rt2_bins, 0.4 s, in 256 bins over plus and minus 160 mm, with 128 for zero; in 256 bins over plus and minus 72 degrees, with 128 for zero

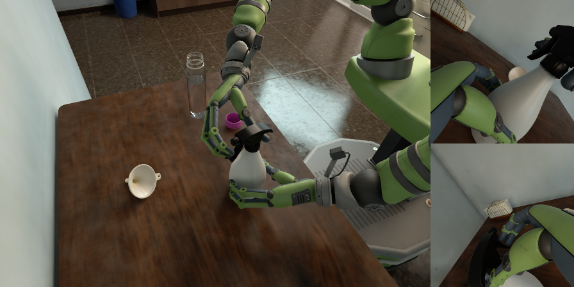R 723 92 924, -12 86 -50, 99 15 1, 74, tips 15 -2 145, 23 86 144, 6 88 144. L 704 91 809, 32 -87 -37, -94 -34 0, 88, tips 15 9 145, 23 -93 144, 6 -94 144. Camera 924 433 1345, -24 -63 -73, -93 36 0

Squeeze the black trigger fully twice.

0 125 128 128 128 128 128 114 128 130 129 128 126 128 128 126 128 128 128 128 128 128 128 98 128 128 128 128 128 128 128 128 128
